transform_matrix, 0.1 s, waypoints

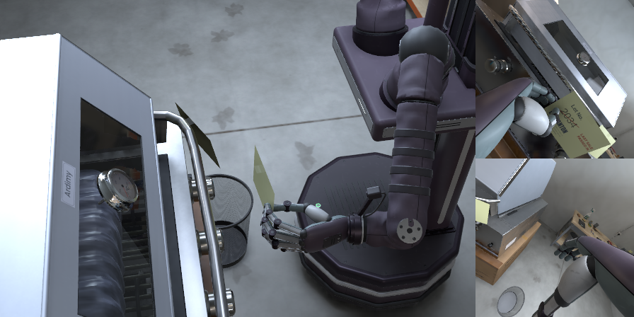R 533 -15 1274, 0 0 -100, 100 0 0, 114, tips 15 -24 137, 21 109 141, 4 109 141, -13 110 136, -28 111 118. L 529 578 1092, 65 -76 -2, -76 -65 3, 0, tips 18 -55 130, 22 -62 141, 3 -64 142, -12 -81 136, -27 -83 121. Camera 724 1385 2099, -10 -68 -73, -99 16 -1
right matrix: 0.000 1.000 -0.002 0.533 1.000 0.000 -0.001 -0.015 -0.001 -0.002 -1.000 1.274; gripper: 0.114; thumb: 0.015 -0.024 0.137; index: 0.021 0.109 0.141; middle: 0.004 0.109 0.141; ring: -0.013 0.110 0.136; little: -0.028 0.111 0.118
left matrix: 0.030 -0.759 0.651 0.529 0.006 -0.651 -0.759 0.578 1.000 0.026 -0.015 1.092; gripper: 0.000; thumb: 0.018 -0.055 0.130; index: 0.022 -0.062 0.141; middle: 0.003 -0.064 0.142; ring: -0.012 -0.081 0.136; little: -0.027 -0.083 0.121

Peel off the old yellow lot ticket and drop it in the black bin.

right matrix: 0.000 1.000 -0.001 0.533 1.000 0.000 -0.001 -0.015 -0.001 -0.001 -1.000 1.274
left matrix: 0.028 -0.755 0.655 0.529 0.005 -0.655 -0.756 0.577 1.000 0.025 -0.014 1.091; thumb: 0.020 -0.052 0.133; index: 0.021 -0.060 0.140; middle: 0.004 -0.059 0.140
